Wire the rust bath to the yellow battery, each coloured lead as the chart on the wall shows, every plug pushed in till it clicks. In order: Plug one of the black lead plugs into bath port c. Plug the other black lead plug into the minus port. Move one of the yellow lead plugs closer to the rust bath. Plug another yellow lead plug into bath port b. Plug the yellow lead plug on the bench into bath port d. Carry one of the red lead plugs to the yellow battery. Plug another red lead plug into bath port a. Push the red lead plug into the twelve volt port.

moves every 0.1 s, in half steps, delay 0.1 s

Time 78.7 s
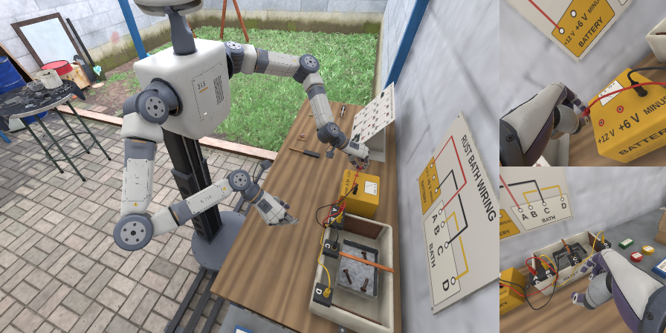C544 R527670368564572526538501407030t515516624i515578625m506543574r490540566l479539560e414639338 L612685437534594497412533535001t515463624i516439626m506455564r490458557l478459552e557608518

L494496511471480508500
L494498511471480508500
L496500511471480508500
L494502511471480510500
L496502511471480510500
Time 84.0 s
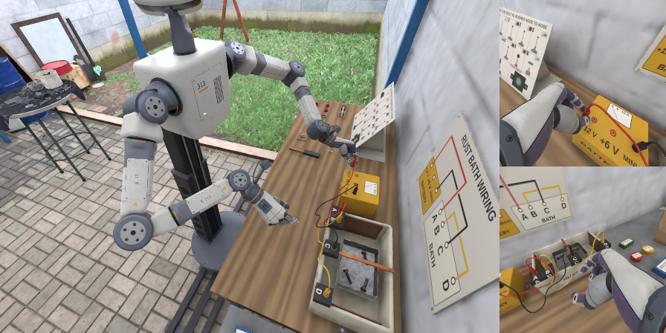C544 R527670368564572526538501407030t515516624i515578625m506543574r490540566l479539560e414639338 L607686444532570436411499454001t515463624i515439626m506455564r490458557l478459552e547619535

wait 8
L503502493498500499500
L507504486
L513508477498500499500
L515508471496500499500e496528477
L512510473496500499500
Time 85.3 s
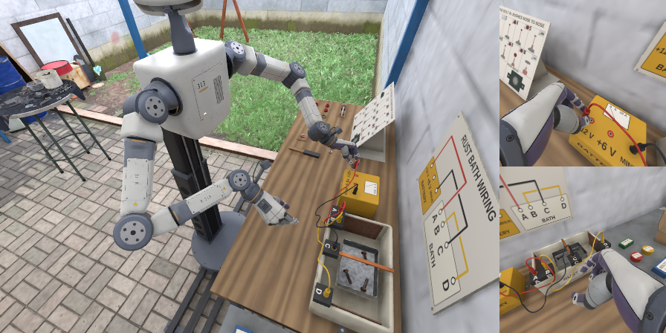C544 R527670368564572526538501407030t515516624i515578625m506543574r490540566l479539560e414639338 L609687440532569435411499454001t515463624i515439626m506455564r490458557l478459552e547623531

L510510480
L506506489498500499500
L501506496
L500510500
L500512500e492514499
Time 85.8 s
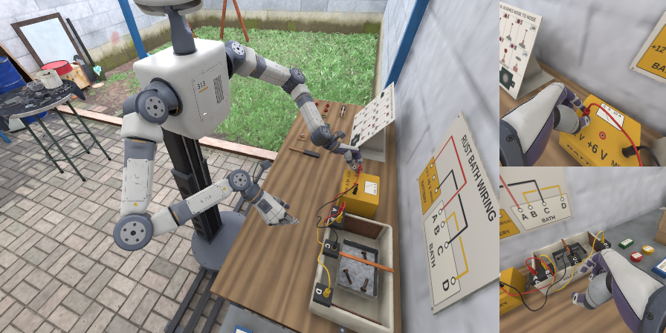C544 R527670368564572526538501407030t515516624i515578625m506543574r490540566l479539560e414639338 L611689437533568434411499454001t515463624i515439626m506455564r490458557l478459552e547626528

L500510500e489518500
L500508500e491516501
Lt501490497i502512496
Lt501488496i502514495r500499499
Lt501486496i503515495m500500499l500500499
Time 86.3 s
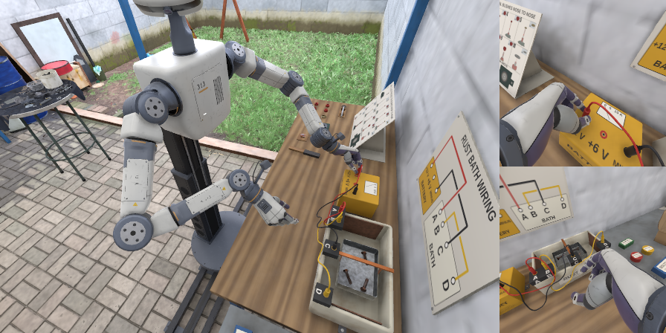C544 R527670368564572526538501407030t515516624i515578625m506543574r490540566l479539560e414639338 L611691437533567434411499455001t516463624i516440626m506455564r490458557l478459552e545628528

Lt501484494i503516494
Lt501479492i503520492
L497506501t502472487i504528487
L497508501i505529487
L498514499t502472487
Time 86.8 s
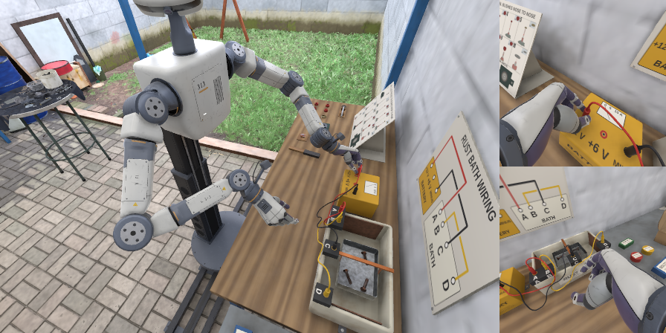C544 R527670368564572526538501407030t515516624i515578625m506543574r490540566l479539560e414639338 L611691437533567434411499454000t516462624i516440626m506455563r490457556l478459551e545629528

L498516499
L497518501
L497520501e491514496
L498522499e487520495
L498526499e487520495
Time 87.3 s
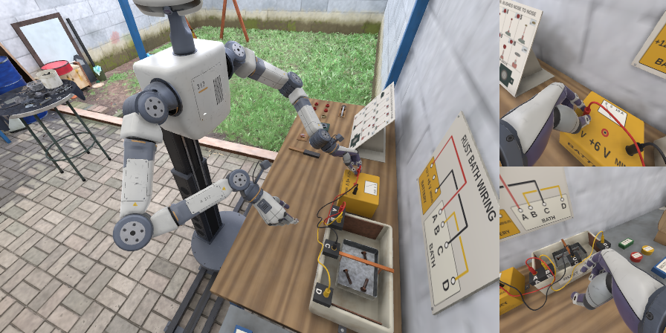C544 R527670368564572526538500407030t515516624i515578625m506543574r490540566l479539560e414639338 L611693437534567434411499454000t517462624i517440626m506455563r490457556l478459551e543631528

L498526499
L498522499
hold
Lt500474488i504530486
hold
hold
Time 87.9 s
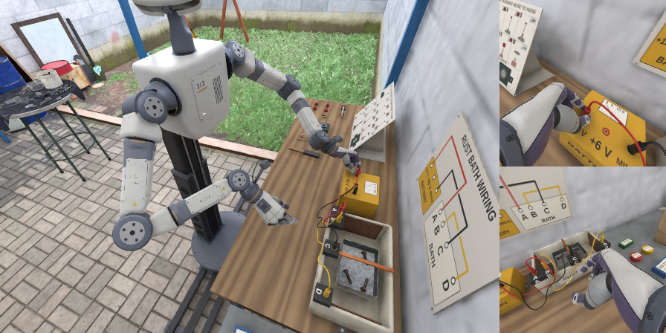C544 R527670368564572526538500407030t515516624i515578625m506543574r490540566l479539560e414639338 L611694437534567434411500454000t518462624i517440626m506455563r490457556l478459551e542632527

L498516499t500486495i502516494
L498510499t501500500i501500500
L500504500t500502500i500498500
L500498500t500504500i500496500
Lt498508500i499495499m500501503r500501502l500501501
L499492502t497508500i498496499m500501506r500503503l501502505
